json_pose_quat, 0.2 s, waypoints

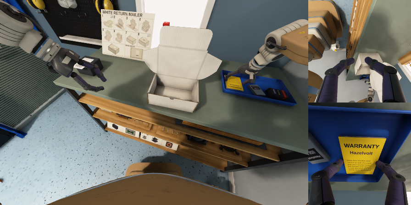R 595 -497 22, 33 -10 -94, 31 95 1, 82, tips 0 -50 146, 0 49 146. L 413 206 165, 14 -51 -85, 99 1 16, 25, tips 0 21 146, 0 -20 146. Base. Head 0 52. Camera 104 0 435, 62 0 -79, 0 -100 0
{"right": {"position": [0.595, -0.497, 0.022], "rotation": [0.174, 0.156, 0.972, -0.024], "gripper": 0.082, "thumb": [0.000, -0.050, 0.146], "index": [0.000, 0.049, 0.146]}, "left": {"position": [0.413, 0.206, 0.165], "rotation": [0.243, 0.690, 0.669, -0.133], "gripper": 0.025, "thumb": [0.000, 0.021, 0.146], "index": [0.000, -0.020, 0.146]}, "base": [0.000, 0.000, 0.000], "head": [0.000, 0.901]}

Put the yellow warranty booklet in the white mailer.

{"right": {"position": [0.594, -0.496, 0.019], "rotation": [0.170, 0.155, 0.973, -0.028], "gripper": 0.075, "thumb": [0.000, -0.043, 0.146], "index": [0.000, 0.043, 0.147]}, "left": {"rotation": [0.244, 0.690, 0.669, -0.134], "index": [0.000, -0.021, 0.147]}}
